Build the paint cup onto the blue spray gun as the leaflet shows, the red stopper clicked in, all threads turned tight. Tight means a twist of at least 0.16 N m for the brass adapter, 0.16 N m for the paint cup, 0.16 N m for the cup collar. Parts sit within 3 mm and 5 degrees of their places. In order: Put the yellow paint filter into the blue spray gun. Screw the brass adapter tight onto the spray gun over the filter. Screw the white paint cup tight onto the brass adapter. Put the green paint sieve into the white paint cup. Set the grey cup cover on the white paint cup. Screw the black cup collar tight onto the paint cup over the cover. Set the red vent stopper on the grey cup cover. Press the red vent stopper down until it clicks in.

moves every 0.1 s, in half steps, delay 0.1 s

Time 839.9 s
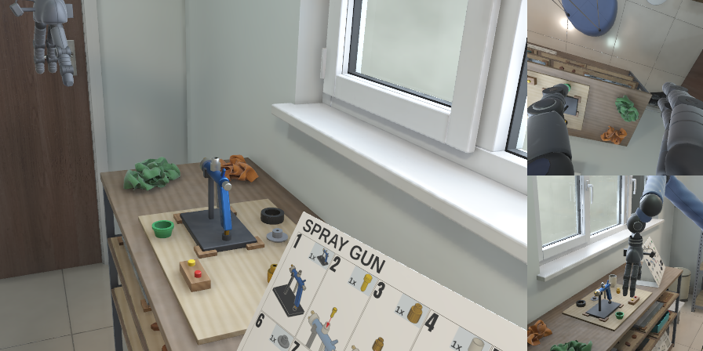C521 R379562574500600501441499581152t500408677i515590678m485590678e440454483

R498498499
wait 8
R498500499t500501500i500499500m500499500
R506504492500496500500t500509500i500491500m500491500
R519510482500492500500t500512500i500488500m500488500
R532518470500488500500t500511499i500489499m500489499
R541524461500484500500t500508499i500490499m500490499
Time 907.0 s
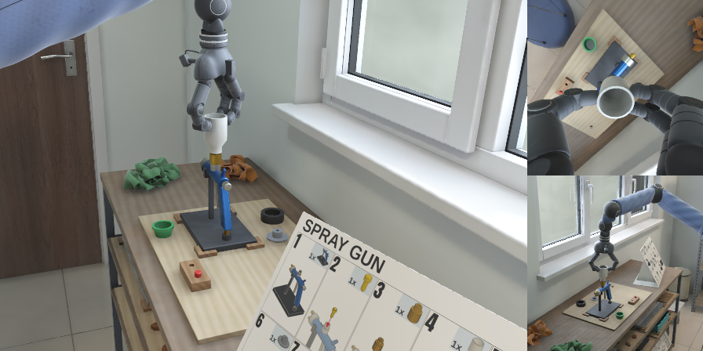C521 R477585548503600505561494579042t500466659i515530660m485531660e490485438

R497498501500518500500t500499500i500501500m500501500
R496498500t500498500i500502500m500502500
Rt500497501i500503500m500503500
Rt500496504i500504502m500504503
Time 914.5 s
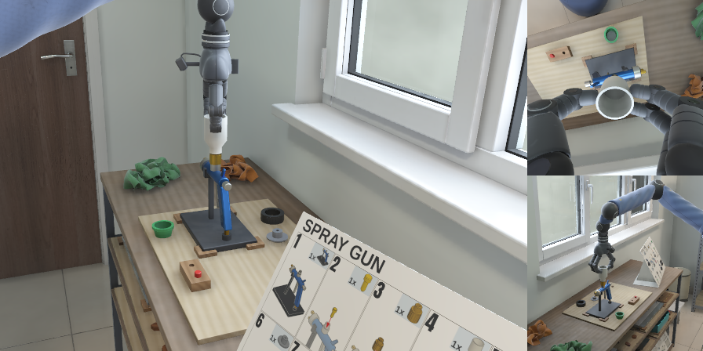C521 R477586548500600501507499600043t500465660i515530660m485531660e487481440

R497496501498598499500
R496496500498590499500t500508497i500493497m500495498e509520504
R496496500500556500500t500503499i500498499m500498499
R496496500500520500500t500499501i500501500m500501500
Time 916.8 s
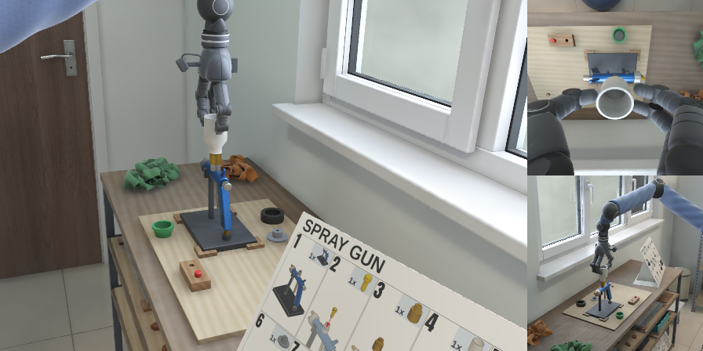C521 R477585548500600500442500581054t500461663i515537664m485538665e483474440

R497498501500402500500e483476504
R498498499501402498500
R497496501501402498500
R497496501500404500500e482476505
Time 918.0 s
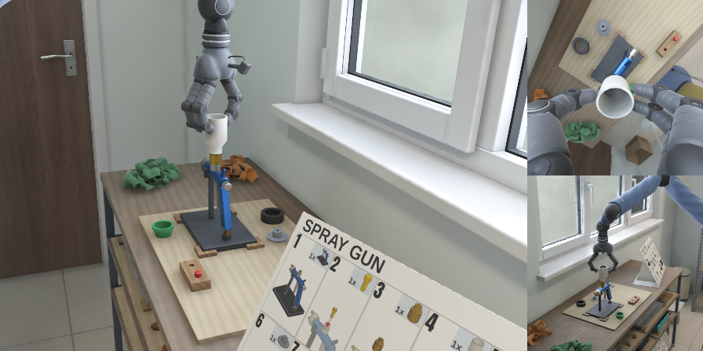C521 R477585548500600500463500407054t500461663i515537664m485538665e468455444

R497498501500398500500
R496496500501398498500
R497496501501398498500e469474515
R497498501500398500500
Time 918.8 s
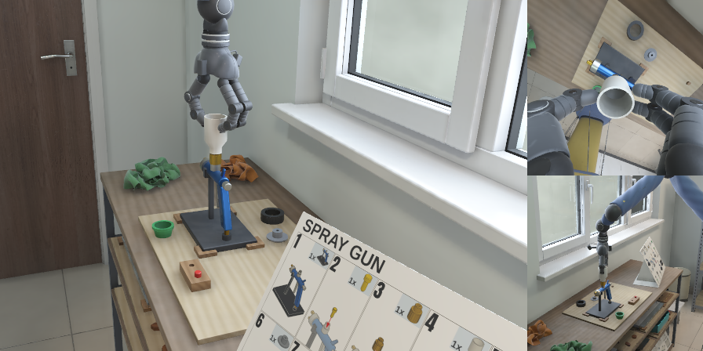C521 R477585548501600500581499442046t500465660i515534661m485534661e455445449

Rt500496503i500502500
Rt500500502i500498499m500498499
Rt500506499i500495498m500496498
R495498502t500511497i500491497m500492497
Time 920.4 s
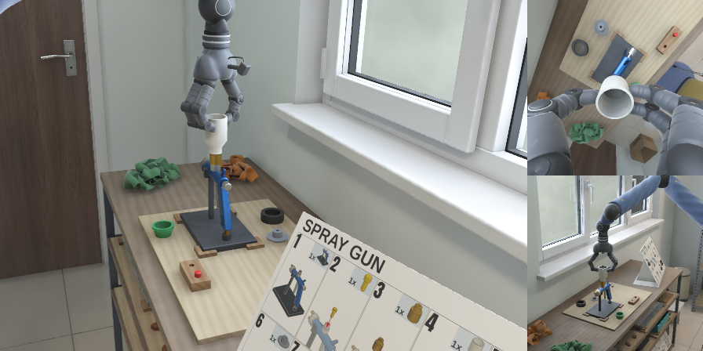C521 R477586548500600500428500431042t500465661i515530659m485530660e475463442

R496496498501598498500
R496496498500598500500e524532500
R496496500500598500500
R496496500500598500500e520530500
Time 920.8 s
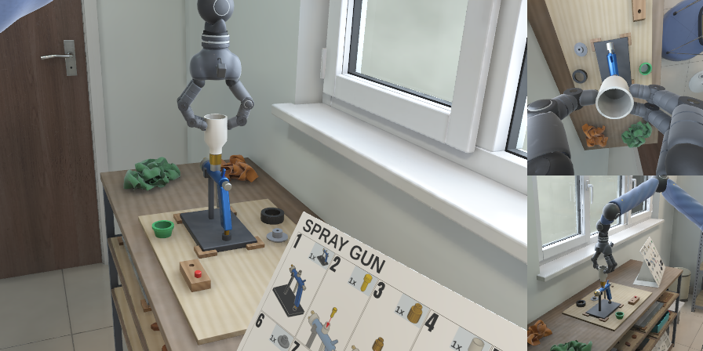C521 R477586548500600501400500498042t500465661i515529659m485530660e480469441

R496496498500598500500
R496496498498598499500
R496496498498598499500e518530504
R496496500500596500500
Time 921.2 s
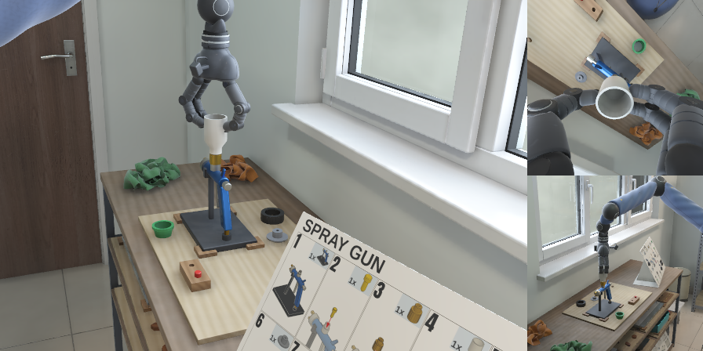C521 R477586548500600500425500566042t500465661i515529659m485530660e484475440

R496496500500596500500e515526500
R496496498500598500500
R496496500498598499500
R496496500498598499500e511526505
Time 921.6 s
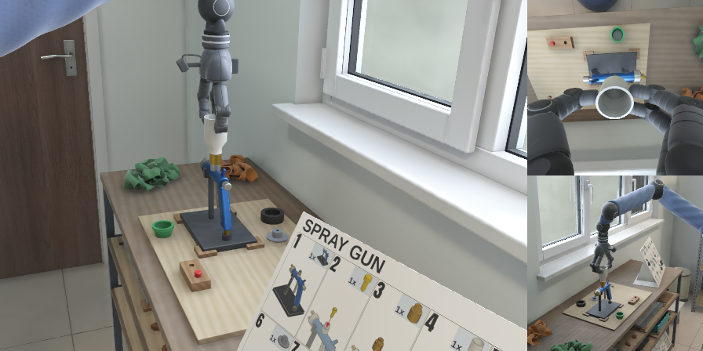C521 R477586548500600501489499599042t500465661i515530659m485530660e487481440

R496496500498596499500
R496496500500598500500e512524503
R496496500500592500500t500507497i500494498m500494498
R496496500498556499500t500503499i500498499m500498499
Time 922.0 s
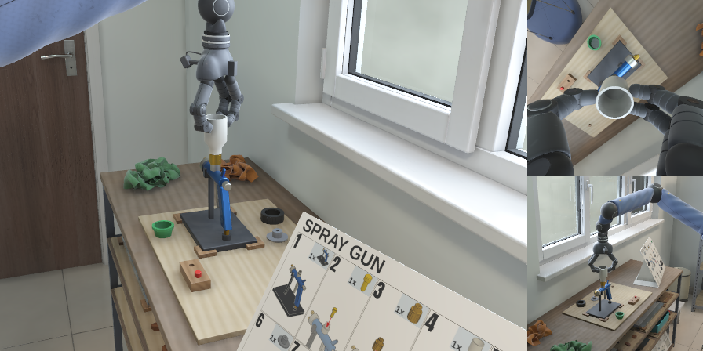C521 R477586548500600501564499577042t500465661i515530660m485530660e489486440

R496496500498520499500t500499501i500501500m500501500
Rt500498504i500502500m500502500
Rt500497505i500503500m500503500
Rt500498505i500503501
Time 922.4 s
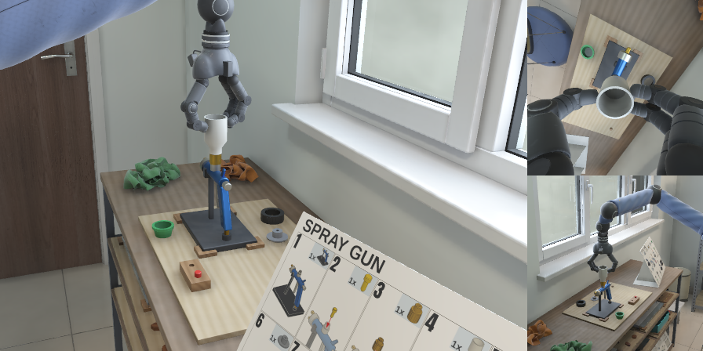C521 R477586548500600500571500570048t500462664i515532660m485533660e489486441

Rt500501500m500502501
Rt500502497
Rt500501497i500503504m500503504
Rt500499498i500503504m500503504
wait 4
R496498500500458500500e496492498
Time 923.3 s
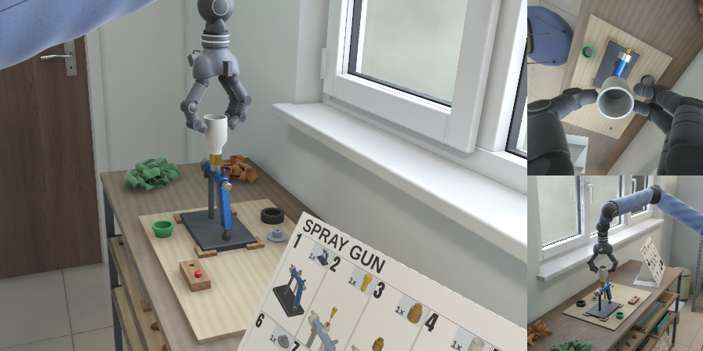C521 R477586548500600500571500571053t500462663i515537664m485538665e489486441

R496498500500416500500
R496496498500404500500e492482499
R496496498500406500500
R498496499500404500500e489480500
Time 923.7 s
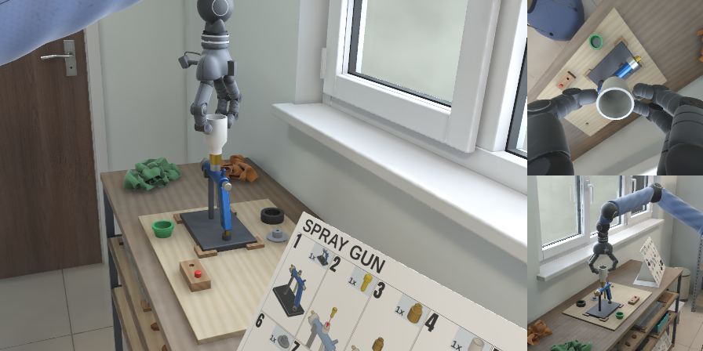C521 R477586548500600500521500598053t500462663i515537664m485538665e487482440

R498498499500402500500
R498496499500402500500e487478499
R496498500500402500500
R496498498500402500500e486476503
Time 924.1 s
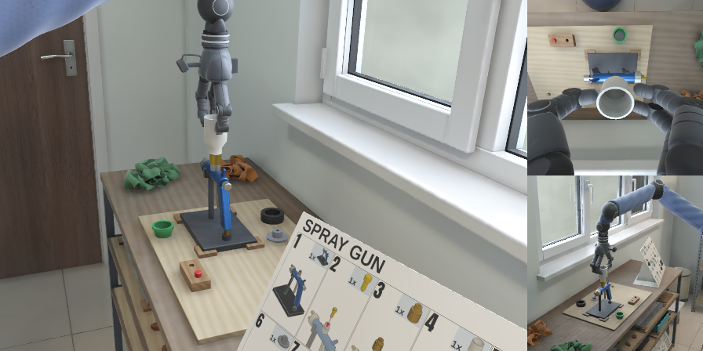C521 R477586548500600500450500586053t500462663i515537664m485538665e484476440

R497496501500400500500
R497496501500402500500e486476503
R498498499500402500500
R498496499502400501500e482476501
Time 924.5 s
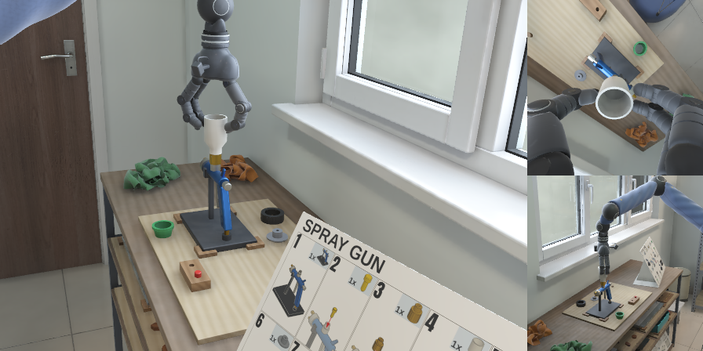C521 R477586548500600500404500529053t500462663i515537664m485538665e480470441

R497496501502402501500
R497496501501402498500
R497498501501402498500e478474510
R497498501500400500500
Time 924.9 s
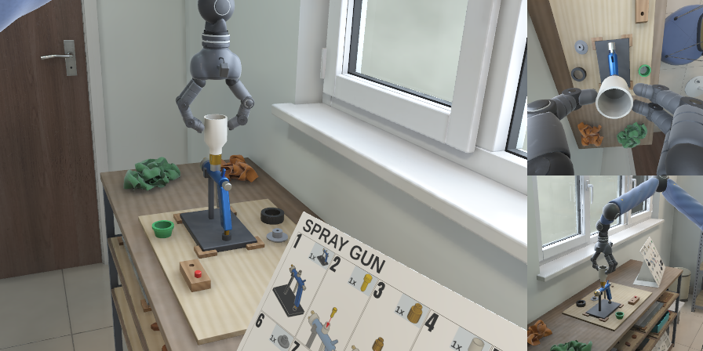C521 R477586548500600501410501456053t500462663i515537664m485538665e476464442

R497498501500400500500
R497496501500402500500e476472509
R497496501500402500500
R497496501500402500500e472472510
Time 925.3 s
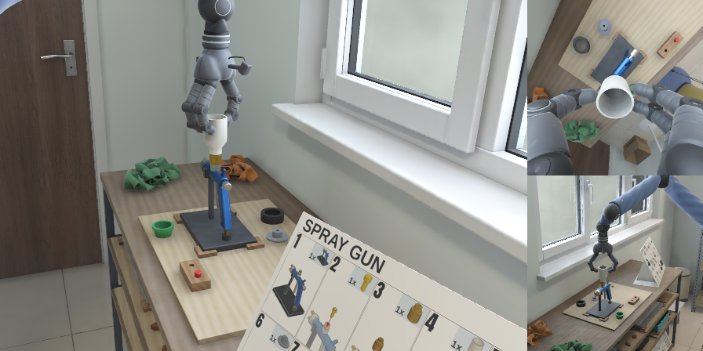C521 R477585548500600500465500406053t500462663i515537664m485538665e470457444

R497500501500400500500
R497496501502406501500t500503498i500496496m500496496
R496496500502440501500t500506496i500495496m500495496
R498496499501478498500
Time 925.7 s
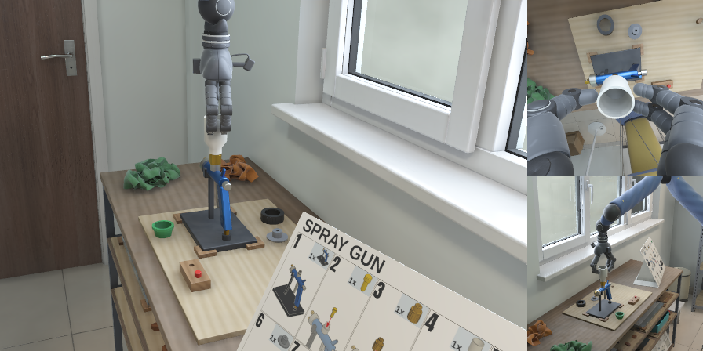C521 R477585548500600500533500406049t500464662i515535662m485535662e464452445

R498498499t500497501i500497499m500496499
Ri500495499m500497499
Ri500498499
Rt500504498i500497498m500497498
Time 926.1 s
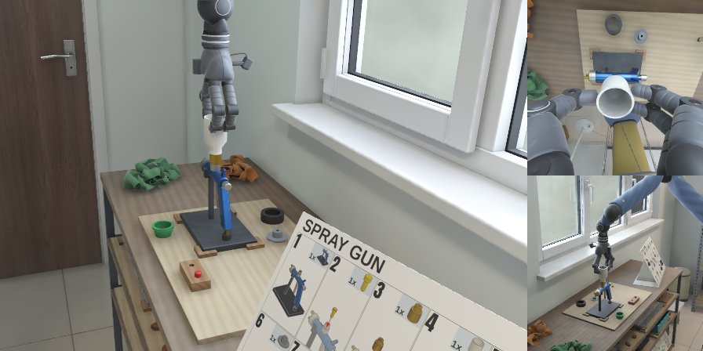C521 R477585548501600500537500407047t500462662i515531661m485532661e464452445

Rt500509497i500494498m500494498
Rt500512496i500492497m500492497
Rm500492497
R497496501500508500500t500510495i500491497m500491497
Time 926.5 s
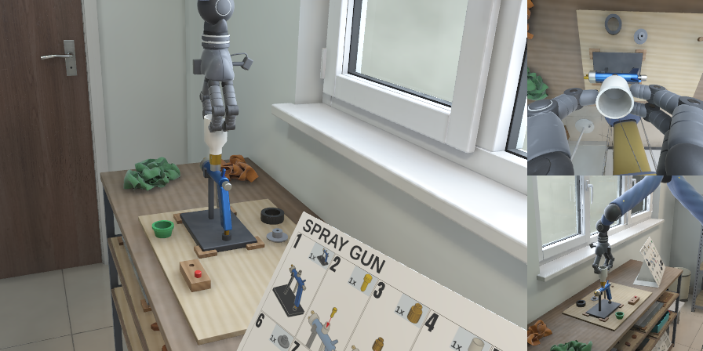C521 R477586548501600501537500407042t500465661i515530660m485530660e464452445

R497496501500544500500
R497498501500582500500
R497498501500598500500
R497498501500602500500
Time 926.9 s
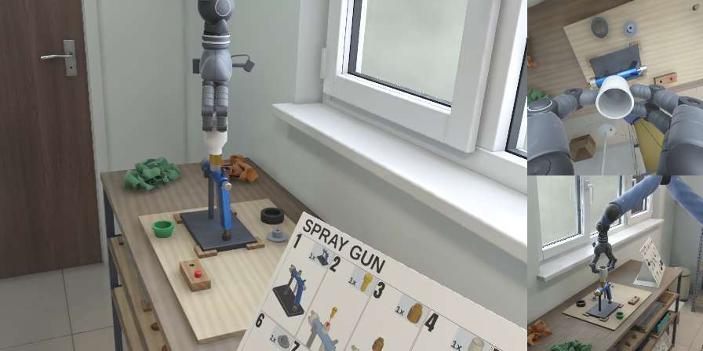C521 R477586548500600500487500401042t500465660i515530660m485530660e470457443

R496496500500600500500
R496496498500600500500
R498496499500598500500e526532496
R498496499500598500500
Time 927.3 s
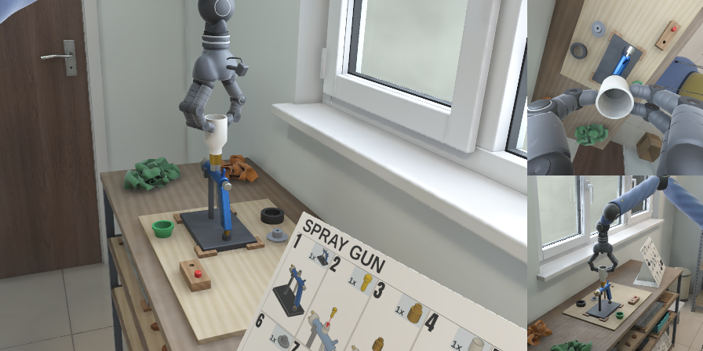C521 R477586548500600501423500436042t500465660i515530660m485530660e476465442

R496496500501598498500
R496496500498598499500e522530501
R496496498500598500500
R496496498500598500500
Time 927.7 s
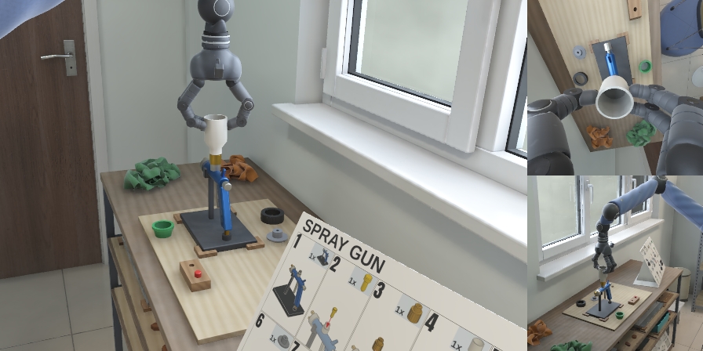C521 R477586548500600501400500505042t500465660i515530660m485530660e481471441

R496496498500598500500e517530501
R496496500498596499500
R496496500498596499500
R496496500500598500500e515526500
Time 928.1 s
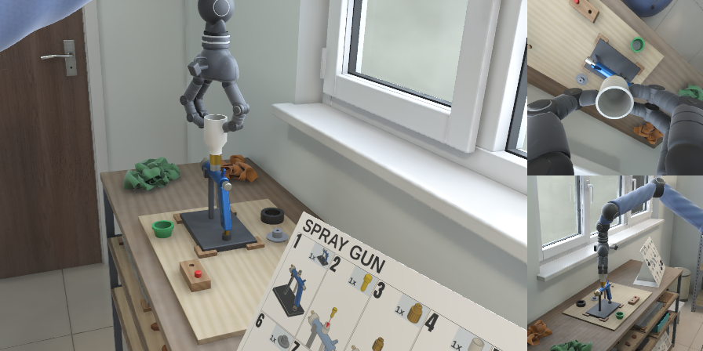C521 R477586548500600500429500571042t500465660i515530660m485530660e485477440

R496496498501598498500
R496496498499598497500
R496496500498598499500e514528504
R496496500500596500500e501504503
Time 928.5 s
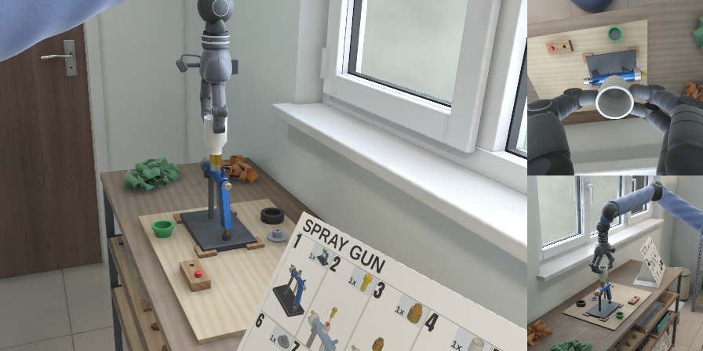C521 R477586548500600501496499600042t500465660i515530660m485530660e488482440

R494496499500592500500e479464504
R494496499500582500500e473454508
R494496499498570499500e484476506
R496496500500556500500e489482506
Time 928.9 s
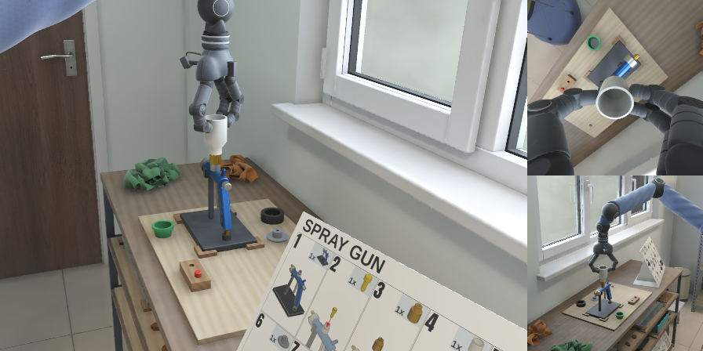C521 R477586548500600501554499584042t500465660i515530660m485530660e484475441

R496496500500540500500e489484506
R496496498500526500500
hold
Rt500509497m500488496
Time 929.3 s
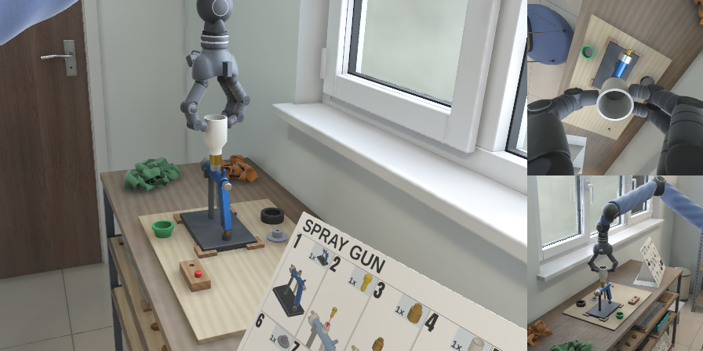C521 R476586549500600501570499572042t500465659i515529660m485532660e482473441

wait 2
Rt500505499i500496498m500493498
Rt500501500i500499500m500499500
Rt500499502i500501500m500501500
Rt500498504i500503500m500502500
R498498499500502500500t500496506i500503499m500503502
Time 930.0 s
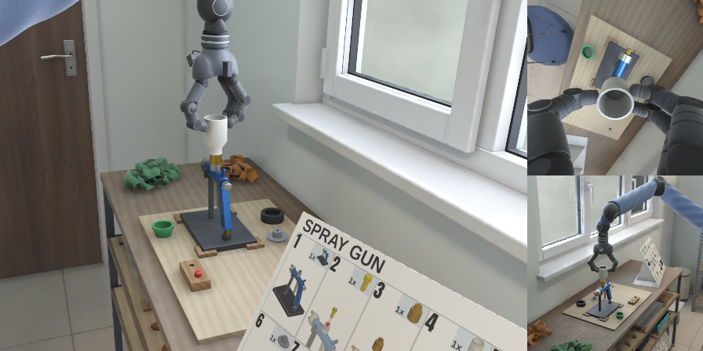C521 R477586548500600501570499571046t500464662i515531660m485534660e482473440

Rt500497506i500503500m500504504
Rt500500501i500503500
Rt500502498m500501502
Rt500501497i500505506m500501502
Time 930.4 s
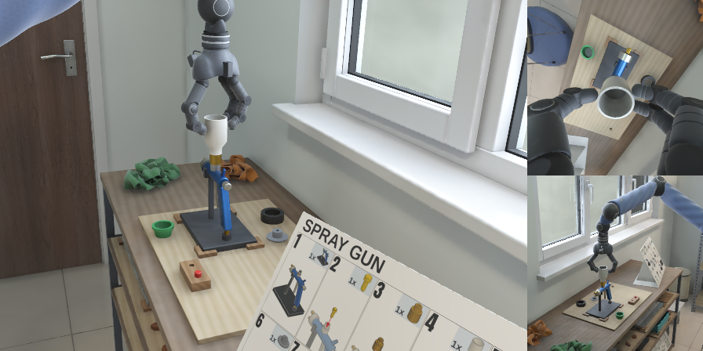C521 R477586548500600501571499571051t500462665i515535660m485538664e482473440

hold
Rt500498499
Rt500498500
Rt500498501
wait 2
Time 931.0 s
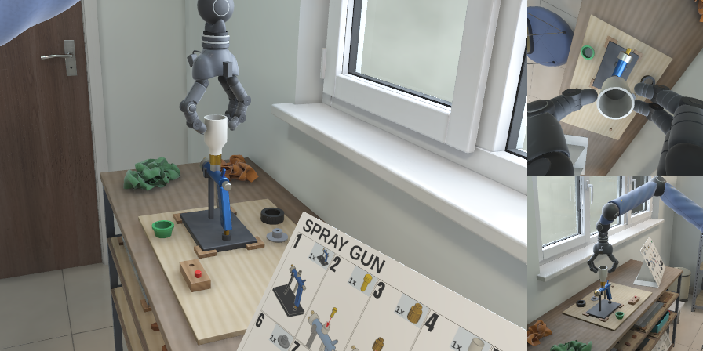C521 R477586548500600501571499571056t500460665i515539666m485539666e482473441

R497490501
R497480501
R496468498
R496462500t500500501i500500501m500500501e487480501
R490464509498492499500
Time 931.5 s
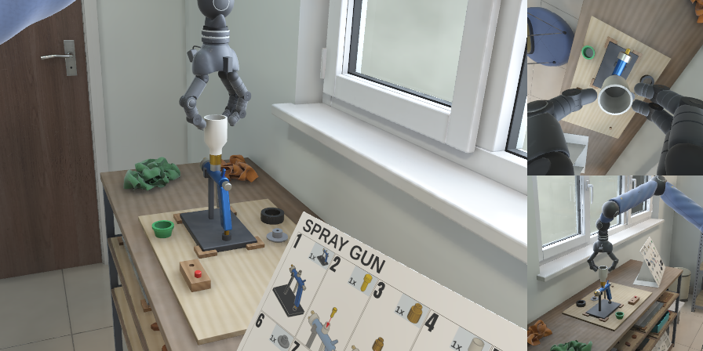C521 R477581548500600501571499571056t500460665i515539666m485539666e481470440

R481472518498484499500
R474484524500476500500
R471498522500472500500
R468514519500468500500
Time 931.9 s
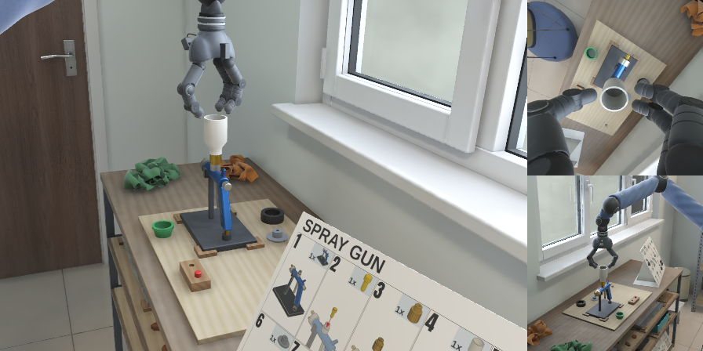C521 R473577552500600500560500580056t500460666i515539667m485539667e477467444

R466528513500468500500
R463542506500466500500e503512519
R461554500500466500500e506516516
R462564492502468501500e512526512
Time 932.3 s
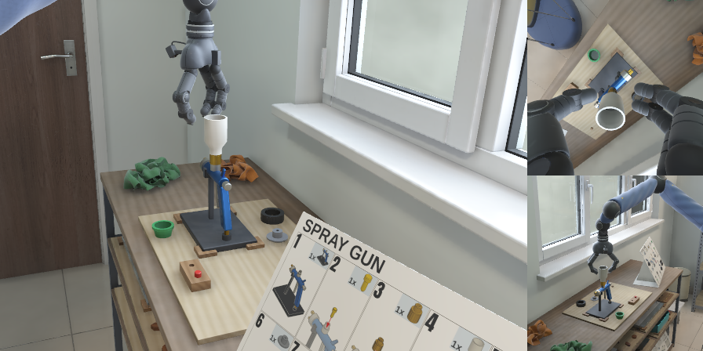C521 R466585554500600500538500592056t500460666i515539667m485539667e477469449

R463572486502468501500e517532507
R463580480500470500500e520538509
R462584477500470500500e521540511
R465584476500472500500e522542510
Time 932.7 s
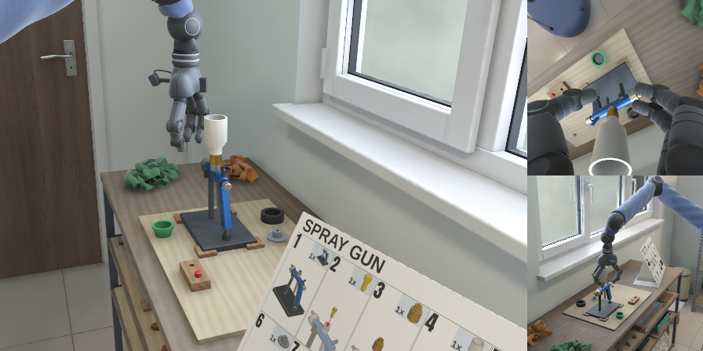C521 R458602551500600500516500599056t500460666i515539667m485539667e480475451

R466584472502474501500e522544510
R469584471500476500500e522544510
R471580472500478500500e519544512
R474576474500480500500e517544512
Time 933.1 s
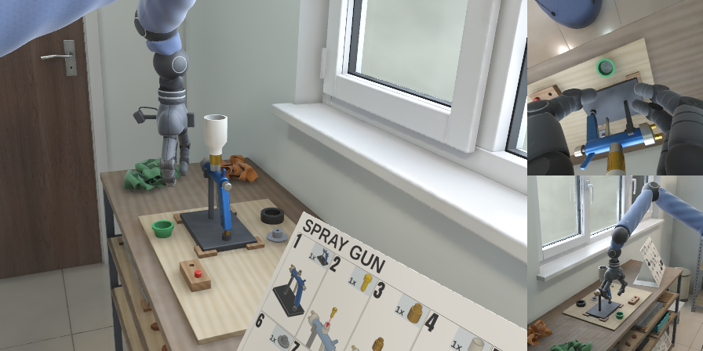C521 R452620545501600500496500600056t500460666i515539667m485539667e484484454

R478568475500484500500e515540511
R481556479500488500500
R483544484502490501500
R491526492
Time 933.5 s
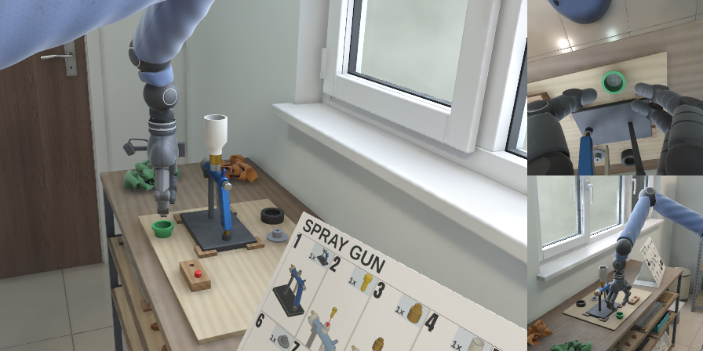C521 R448635540500600500484500599056t500460666i515539667m485539667e486491456

R497512497
R497502501
hold
hold
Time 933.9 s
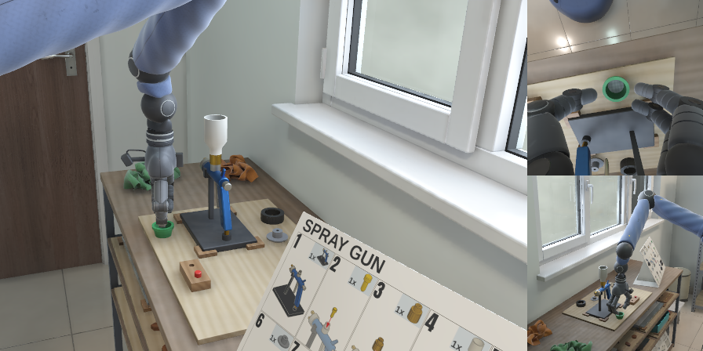C521 R447638539500600501483499599056t500460666i515539667m485539667e487493456

hold
R498504499
R498512499
R497520501
R497524501e501516513
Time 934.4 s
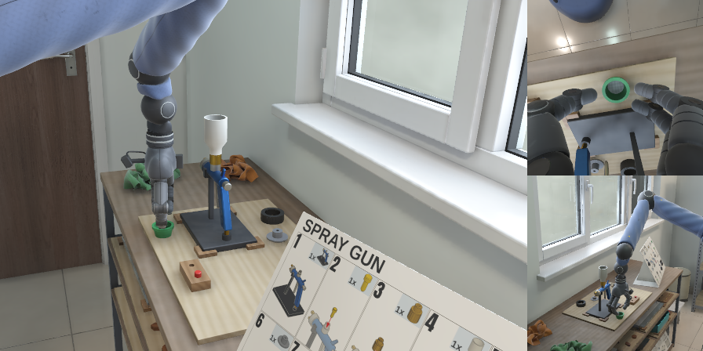C521 R447640539500600501483499599056t500460666i515539667m485539667e488495457

R497522501e498514514
R497518501e500514509
R498514499e506518502
R498506499
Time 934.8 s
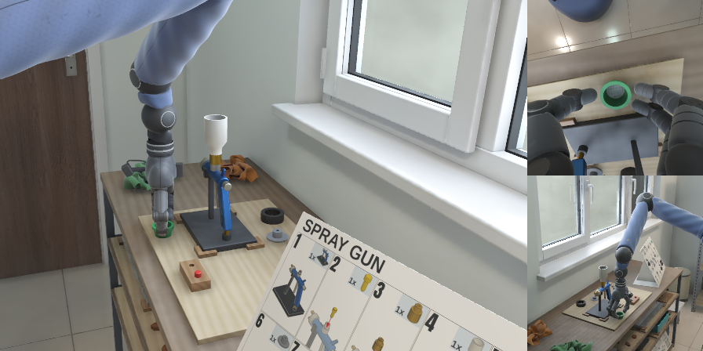C521 R447645539500600501483499599056t500460666i515539667m485539667e488497459

hold
hold
R497498501t500502498i500496494m500496494
Rt500505493i500495493m500495493
Ri500496495m500496495
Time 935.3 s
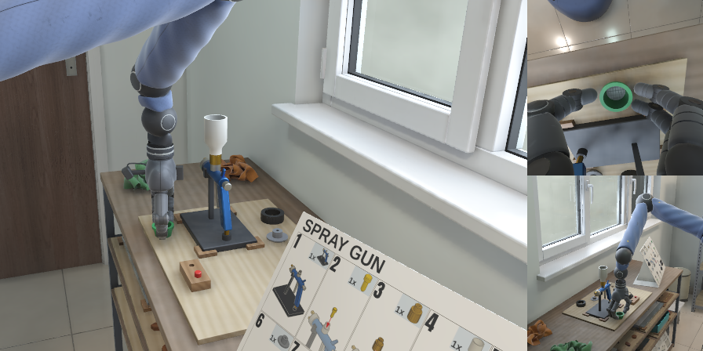C521 R447646539500600501483499599050t500463663i515535662m485535662e488498459

Ri500496498m500496498
Ri500496500m500496500
Rt500496505i500495500m500499500
Rt500498504i500499500
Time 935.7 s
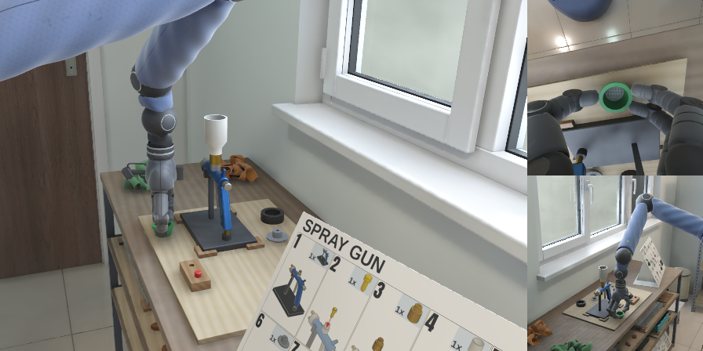C521 R447646539500600501483499599045t500464659i515532661m485532660e488498459

Rt500502501i500500499m500498499
Rt500506498i500498499m500497499
Ri500497499m500497499
Rt500505497i500496499m500496499
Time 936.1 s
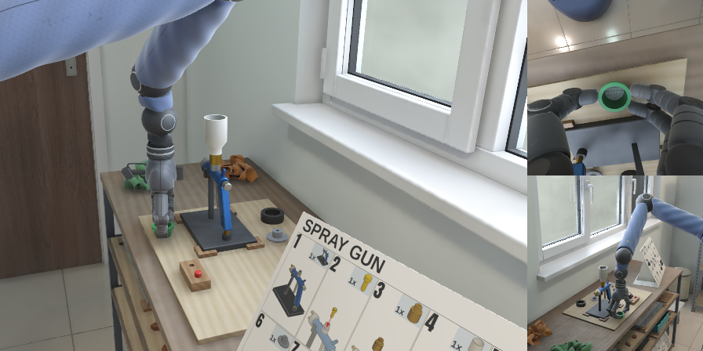C521 R447646539500600501483499599044t500464661i515531660m485531660e488498459

Rt500504497
Rm500496499
Ri500496499
hold
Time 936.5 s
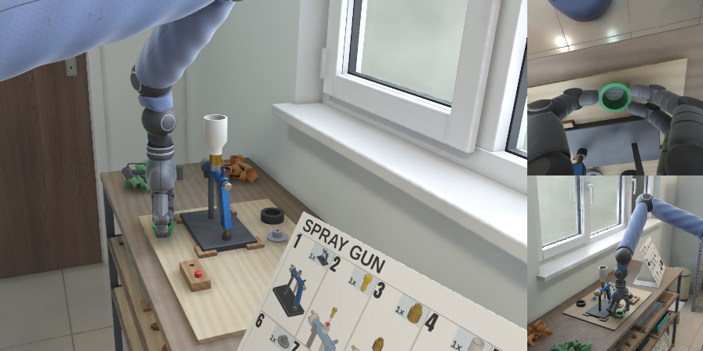C521 R447646539500600501483499599043t500464660i515530660m485531660e488498459

hold
R497492501
R498484499
R499468497498496499500
R499454497500492500500
